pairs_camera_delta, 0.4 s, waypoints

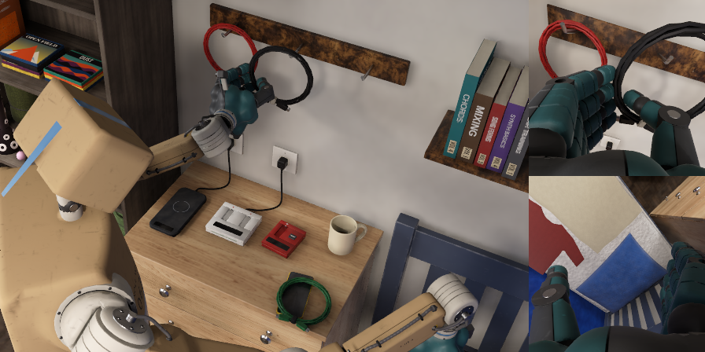R 337 428 1466, -4 74 67, -31 -65 70, 156, tips 0 -96 181, 43 93 184, 14 93 184, -14 93 184, -43 93 184. L -32 -240 1812, 34 -57 75, 92 4 -39, 11, tips 0 24 179, 43 -12 184, 14 -12 184, -14 -12 184, -43 -12 184. Camera 1542, 4 -74 -67

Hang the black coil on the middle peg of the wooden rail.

R: position x=+0 y=+0 z=+0 | L: position x=+18 y=-19 z=+27 rotation rx=-0.5 ry=+0.2 rz=-0.2 grip=-11 thumb thumb_x=+0 thumb_y=-23 thumb_z=-9 index index_x=+0 index_y=+11 index_z=-4 middle middle_x=+0 middle_y=+10 middle_z=-4 ring ring_x=+0 ring_y=+12 ring_z=-5 little little_x=+0 little_y=+10 little_z=-5
